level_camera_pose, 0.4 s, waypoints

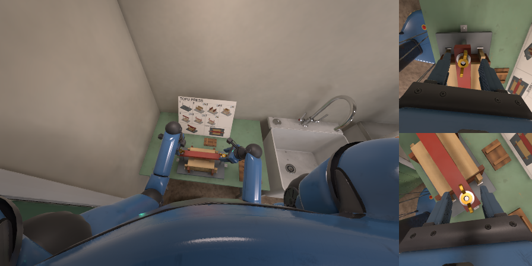R 149 759 317, -46 84 27, 51 0 86, 56. L -123 751 355, 0 100 0, 32 0 95, 56. Base. Camera 943, 0 85 53, 100 0 0
R537690329454584527551500586056 L469688339500600500532500595056 B500500500

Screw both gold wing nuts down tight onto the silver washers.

R537689330478597513551500586056 L465688349500600500522500597056
